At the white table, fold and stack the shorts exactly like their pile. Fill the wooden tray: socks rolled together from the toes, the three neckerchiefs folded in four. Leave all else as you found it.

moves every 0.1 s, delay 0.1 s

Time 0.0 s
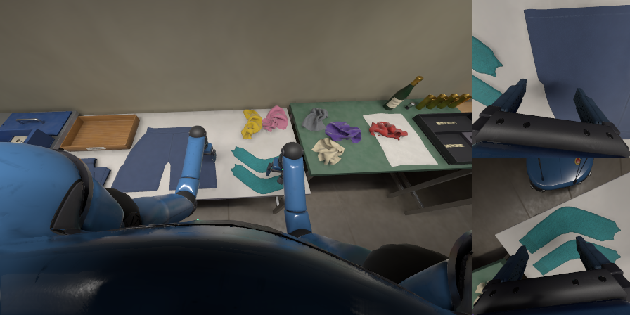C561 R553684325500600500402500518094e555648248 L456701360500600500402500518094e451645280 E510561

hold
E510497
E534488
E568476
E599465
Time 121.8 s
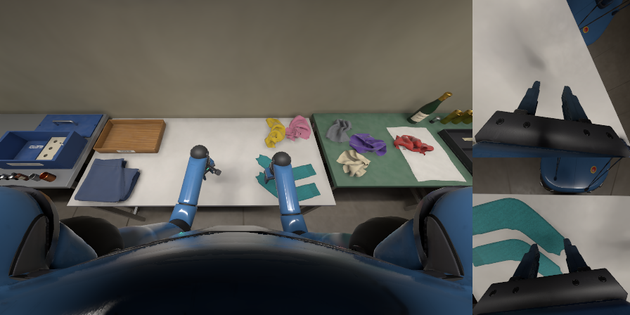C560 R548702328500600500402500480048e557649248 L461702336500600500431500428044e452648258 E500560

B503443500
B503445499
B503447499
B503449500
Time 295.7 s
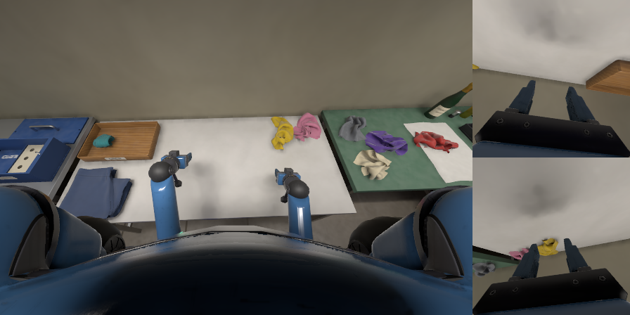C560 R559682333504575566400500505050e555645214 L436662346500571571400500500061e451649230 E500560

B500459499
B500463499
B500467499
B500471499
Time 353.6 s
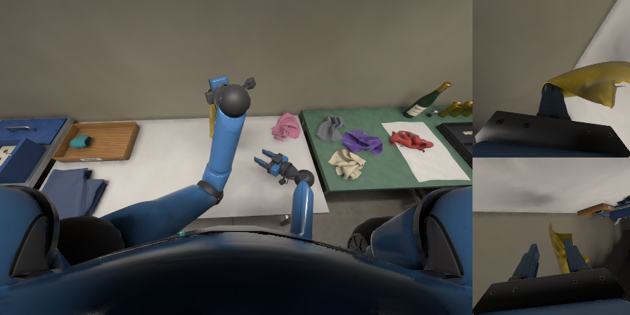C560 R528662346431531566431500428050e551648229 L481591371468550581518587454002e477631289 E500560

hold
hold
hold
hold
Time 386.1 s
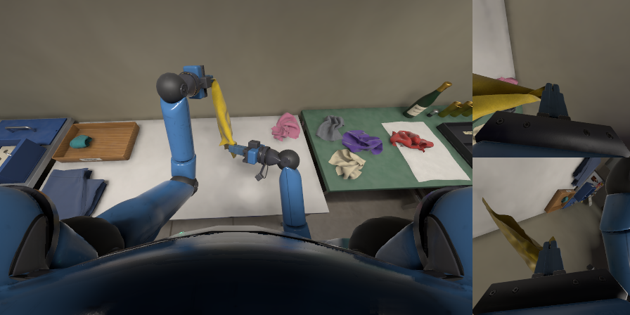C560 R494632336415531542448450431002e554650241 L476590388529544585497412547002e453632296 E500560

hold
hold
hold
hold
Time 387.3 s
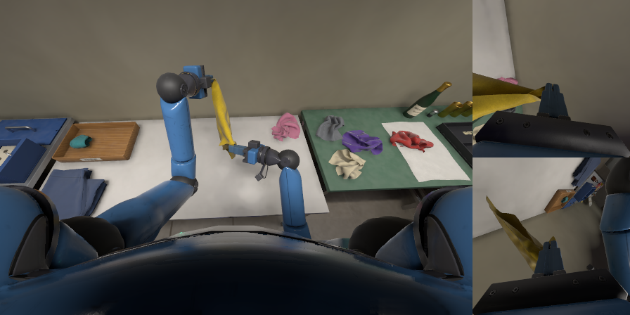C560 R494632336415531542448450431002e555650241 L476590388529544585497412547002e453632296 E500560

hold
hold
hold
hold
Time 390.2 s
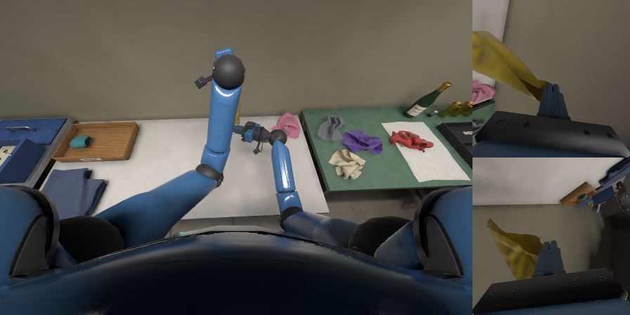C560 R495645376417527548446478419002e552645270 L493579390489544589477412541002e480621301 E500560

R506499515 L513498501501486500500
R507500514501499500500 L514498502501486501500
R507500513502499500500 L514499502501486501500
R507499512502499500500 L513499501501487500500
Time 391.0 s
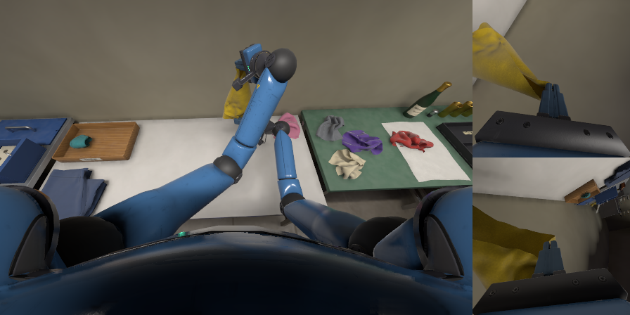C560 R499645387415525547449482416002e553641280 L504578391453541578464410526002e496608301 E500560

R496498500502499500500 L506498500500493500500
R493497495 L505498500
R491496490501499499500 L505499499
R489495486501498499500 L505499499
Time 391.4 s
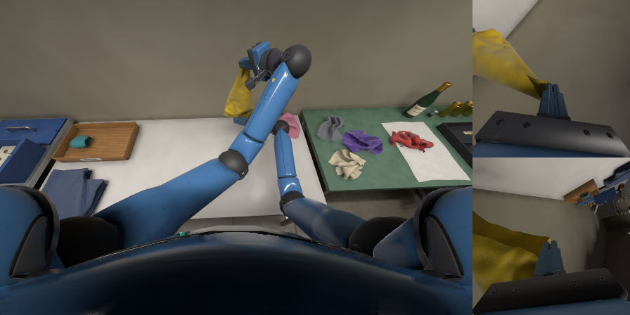C560 R497644386415524546449484415002e552642279 L506577391446541573462410522002e498605302 E500560

R488496483501498499500 L505499500
R489495482 L506499501
R490493481502499500500 L506500502
R491493480502498500500 L504500502
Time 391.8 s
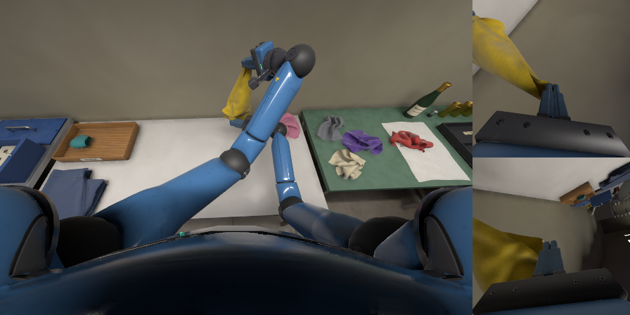C560 R493642379414525545451486414002e551644274 L509577392446541573462410522002e500603302 E500560

R492493480501498500500 L502500502
R494493482 L502500502
R496493482499499500500 L501500502
R497492481498499501500 L500501503
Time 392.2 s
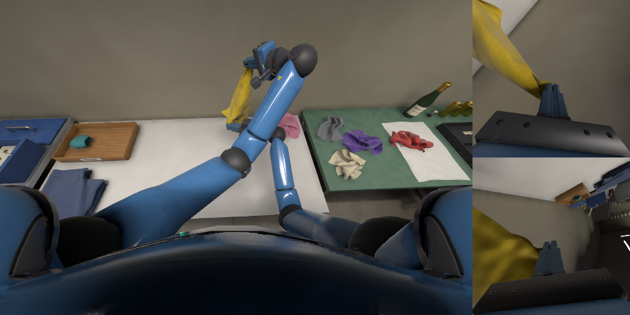C560 R490639370413524544453487413002e551646268 L510577393446541574462410522002e500602303 E500560

R498492480497499501500 L500502504
R499490479497499501500 L500502504
R499489479497499502500 L500502504
R499489480497499502500 L500502504
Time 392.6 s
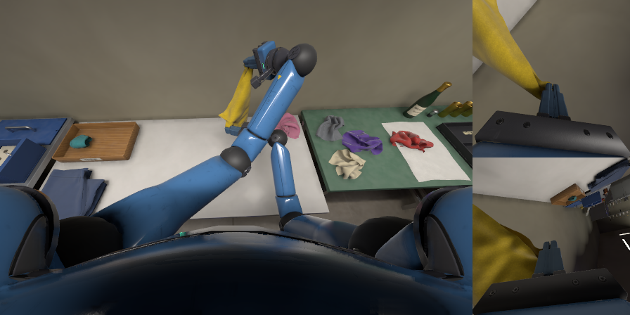C560 R489635361413525542454483413002e552647262 L510578394446541574462410522002e499602303 E500560

R499490482497499502500 L500503503
R499491485497499502500 L499503503
R499493489497499501500 L499502502
R499495493497499501500 L500501501
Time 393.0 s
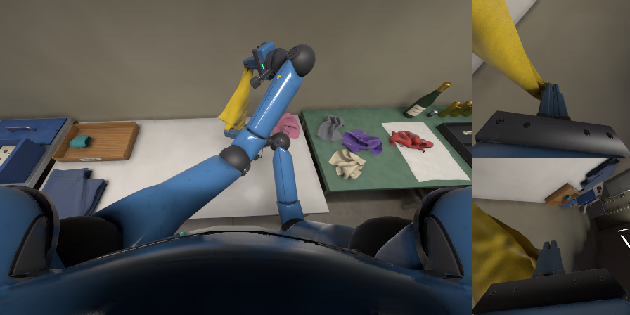C560 R489631354411524540455478413002e552648259 L510580396446541573462410522002e499602304 E500560

hold
L500500500
R500500499
hold
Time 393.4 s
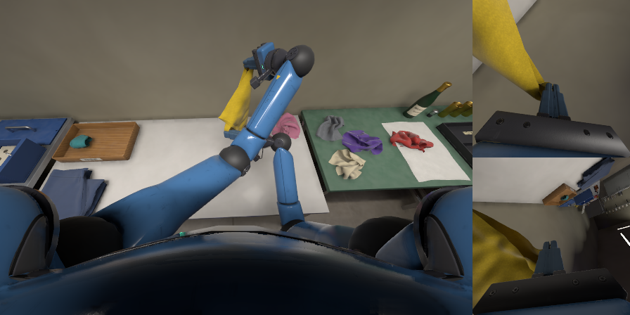C560 R489630353411525539456475414002e552648258 L510580396446541574462410522002e499602304 E500560

hold
hold
hold
hold
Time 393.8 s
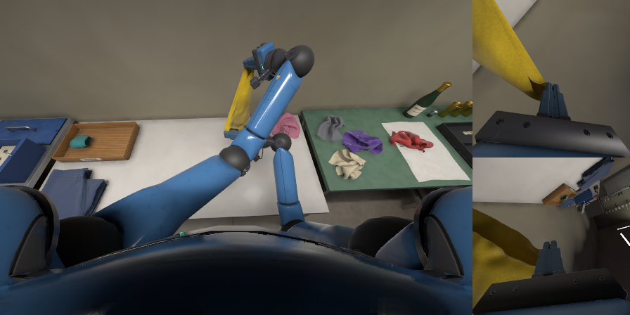C560 R489630353411525538456475414002e552648258 L510580396446541574462410522002e499602304 E500560

hold
hold
hold
hold
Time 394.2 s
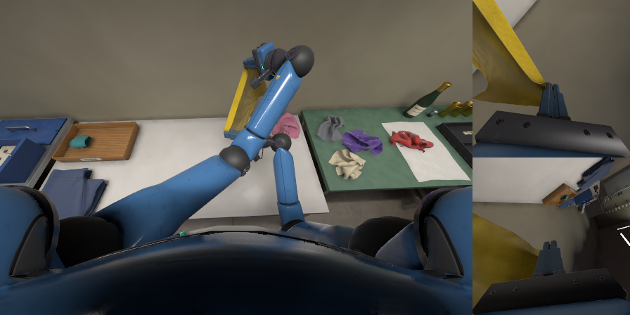C560 R489630353411525538456475414002e552648258 L510580396446541574462410522002e499602304 E500560

hold
hold
hold
hold
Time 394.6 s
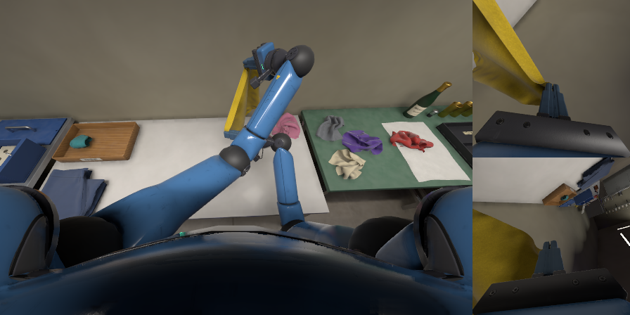C560 R489630353411525538456475414002e552648258 L510580396446541574462410522002e499602304 E500560

hold
R502500498502500498500 L498501500500504500500
R505500495503501496500 L495502501500509500500
R508501492504501495500 L491504503500511500500
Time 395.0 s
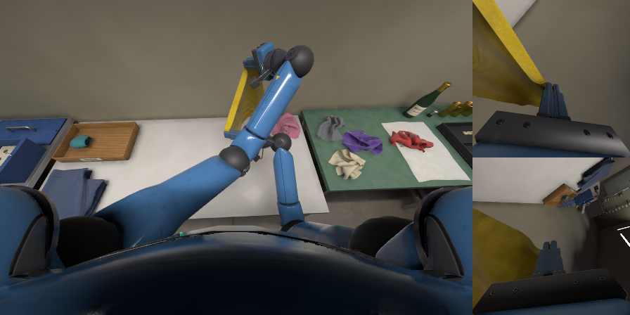C560 R489630352412526539455478413002e552648257 L509580396449541576463410524002e497605303 E500560

R511502489505501495500 L487506503500512500500
R515502487505501495500 L483509503499512500500
R518502486504500495500 L480511503499511500500
R520500487504500495500 L479513503500511499500
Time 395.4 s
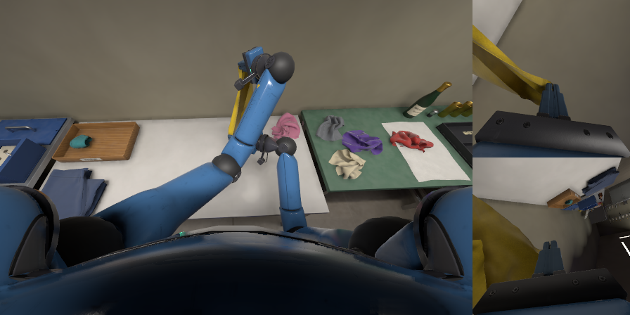C560 R495631347414529542452487413002e554649251 L503584398464542583468411531002e489614302 E500560

R521500488505501495500 L478515502500511499500
R521499490505501495500 L477516501499511500500
R520498492504500495500 L477516500499511500500
R518498494504500495500 L478514500500512500500
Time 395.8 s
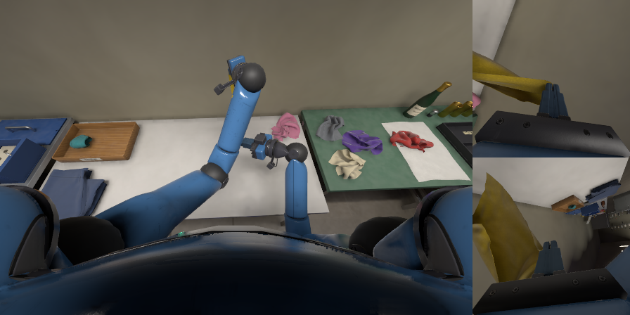C560 R505630343417533546451497413002e554650246 L494591398478544587473411538002e477624299 E500560

R517499497505501495500 L480513500500512500500
R516499500506500493500 L480511499500511500500
R516499502507498491500 L480509498500510500500
R516499504507497489500 L479509497500510500500
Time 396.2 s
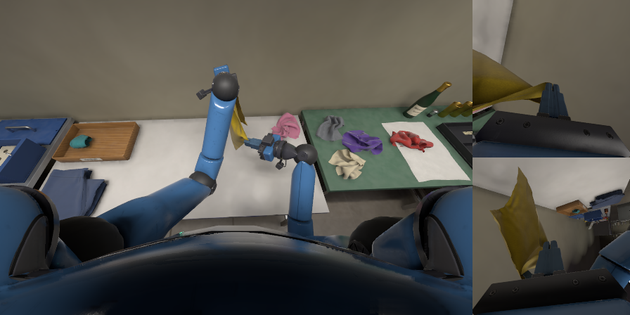C560 R512629343421536549451509413002e555650246 L486597397494545589479412543002e467630295 E500560

R516499506508497489500 L478509495500510501500
R516499509508498489500 L477509493500510501500
R516499511508498489500 L476509491499510501500
R515498512508497489500 L476509489499511501500
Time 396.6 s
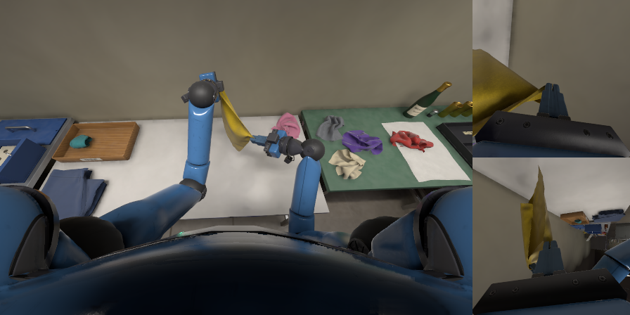C560 R518629346425543551457527414002e555649252 L477601393509546588487413547002e458635291 E500560

R514498513508498489500 L477510488500510501500
R512498515508498489500 L478510488500510501500
R510498516508498489500 L480509487499510500500
R509497516508498489500 L481509486498510500500
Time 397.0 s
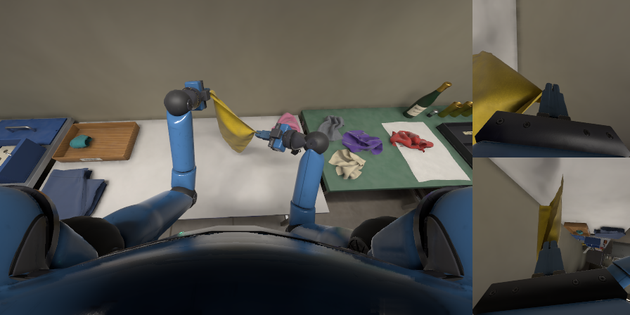C560 R523628353431548554466543417002e556648259 L468606387523548585496413550002e449639286 E500560

R507497515507498490500 L483509486499510501500
R505497514507498490500 L485508486499510501500
R503497514508498489500 L487507486499510501500
R501496514507497488500 L487506485499508501500
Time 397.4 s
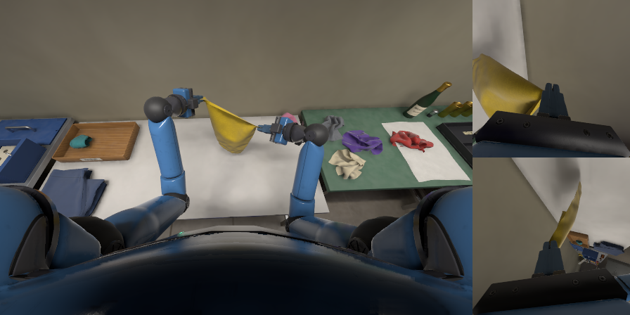C560 R526627359437552557476557421002e557647265 L462609381537549579504414551002e443641282 E500560

R500495515505496488500 L487507483499506501500
R499495517503495488500 L487508479499506502500
R497495519503495488500 L488508475499506502500
R495494520503496488500 L489508472500505501500
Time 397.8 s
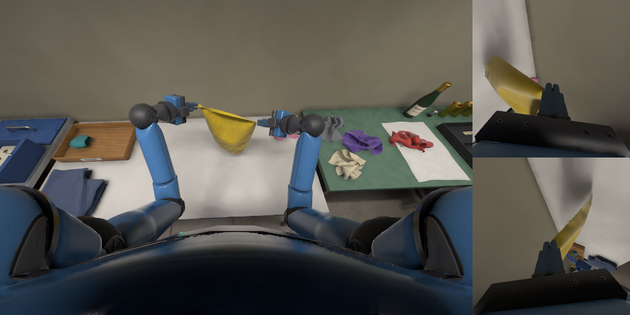C560 R525625366443559557492565425002e556644275 L457612372544550574511415551002e440643276 E500560

R493493520503496488500 L490510470499505501500
R490492520504495488500 L492510469499506501500
R487492520504495488500 L495509469499506502500
R487493518503496488500 L497509471499506502500
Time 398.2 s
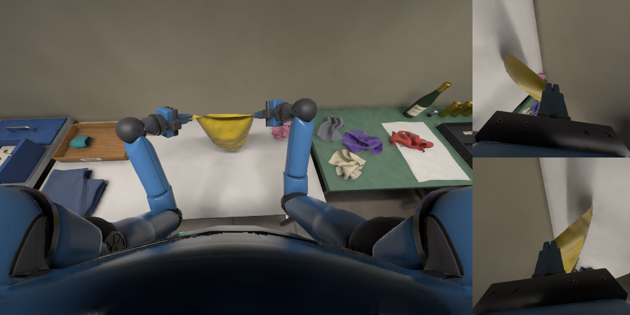C560 R521623375450566556510569428002e552639286 L453616359550551571517415550002e440646266 E500560

R487494515503496488500 L499508474499506501500
R487495512504495489500 L500507479500506501500
R489496509504495489500 L501505483500506501500
R492496506503496488500 L501503487499507501500
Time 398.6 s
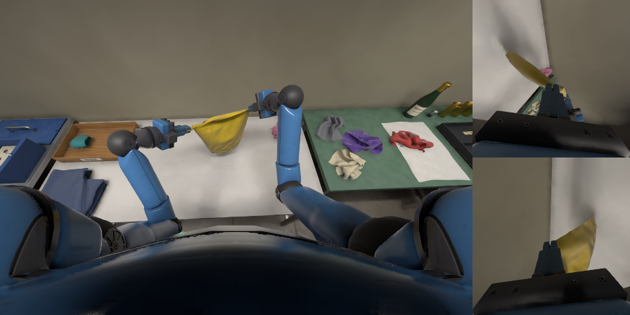C560 R516620381458571557527569433002e547634293 L453619349554552566523415548002e440648259 E500560

R495498503503496489500 L500502492499506501500
R498499501502497493500 L500501497500504501500
hold
R500499500
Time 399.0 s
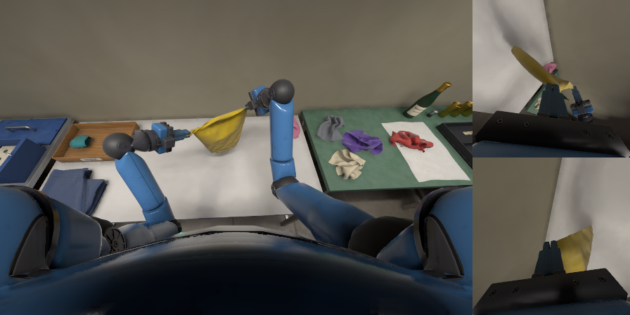C560 R514620383465574557539567437002e545633294 L453620346558553562527416547002e440648260 E500560

hold
hold
hold
hold
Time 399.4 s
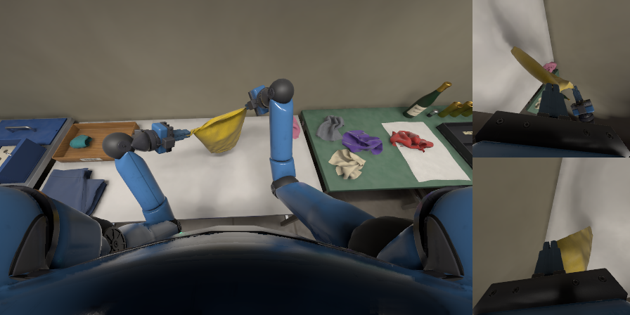C560 R514620383465574557539567437002e545633294 L453620346559553561527416547002e440648260 E500560

hold
hold
hold
hold
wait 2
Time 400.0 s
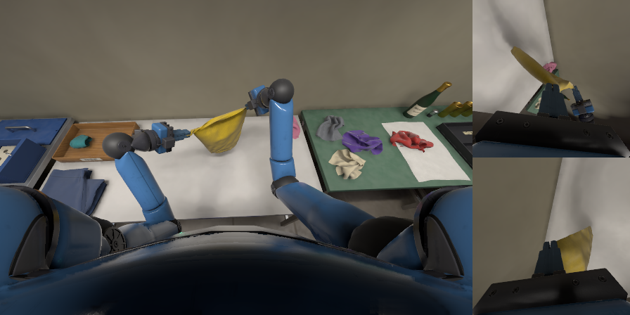C560 R514620383465574557539567437002e545633294 L453620346559553561527416547002e440648260 E500560

hold
L500500500495496495500
L500500500491492491500
L500500499489490489500
L500500499489490489500
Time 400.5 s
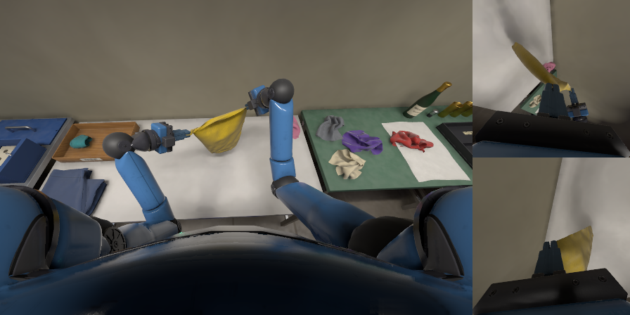C560 R514620383465574557539567437002e545633294 L453620346558553561513419558002e440648260 E500560

L500499500489490489500
L500499500489490489500
L500500500490491489500
L500500500490491488500
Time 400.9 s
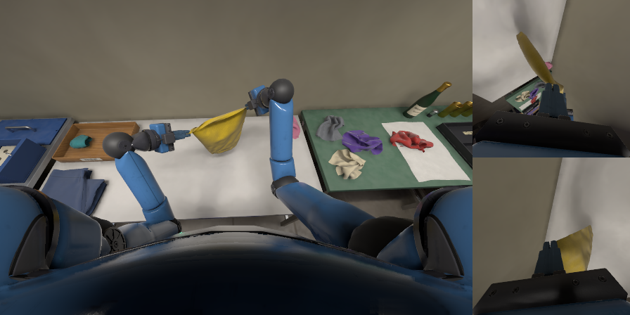C560 R514620383465574557539567437002e545633294 L453620346558553561490430570002e440648260 E500560

L500500499489490488500
R500500499 L500500499489490489500
L501499500490490489500
L501499500490490489500
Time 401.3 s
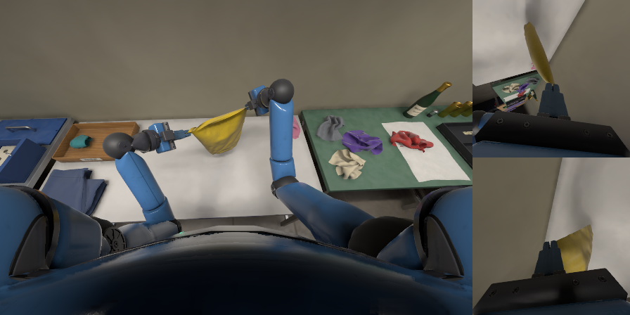C560 R514620383465574557539567437002e545633294 L454620346558553561471443577002e440648260 E500560

L500500500489491489500
R499500500 L500500500489491489500
L500499500490490489500
L500499500490490489500
